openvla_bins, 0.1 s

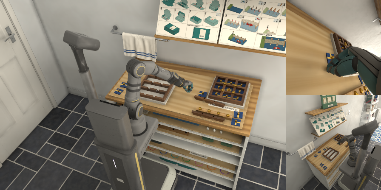R 308 -29 1820, 19 69 70, 88 -43 19, 0, tips 13 35 104, 18 44 106, 4 43 105. Base. Camera 1341, -11 -72 -68

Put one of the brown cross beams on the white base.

130 129 128 126 125 126 0 128 127 129 128 129 128 128 129 128 128 128 128
